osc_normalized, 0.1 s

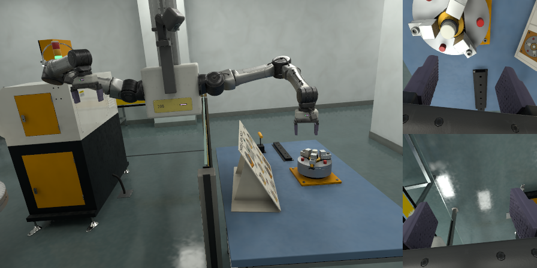R 364 -325 463, 0 0 -100, 0 -100 0, 94. L 316 636 220, 0 0 -100, -24 -97 0, 75. Base. Camera 1522 202 628, -95 -4 -30, -2 100 -9

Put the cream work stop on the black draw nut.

[0.000, 0.000, 0.000, 0.000, 0.000, 0.000, -1.00, 0.000, -0.002, 0.003, 0.000, 0.000, 0.000, -0.71, 0.000, 0.000, 0.000]
